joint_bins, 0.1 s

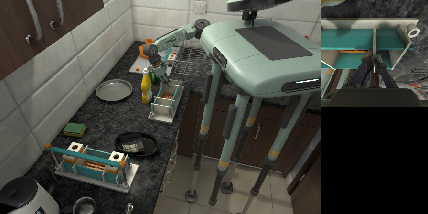R joints 0 109 -91 116 129 -98 52, 399 273 84, -23 -41 -88, 88 -48 0, 4. Torso joints 613. Base. Camera -719 579 907, 74 -17 -65, -22 -98 0

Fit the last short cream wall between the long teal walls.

128 127 127 128 127 128 128 0 128 128 128 128
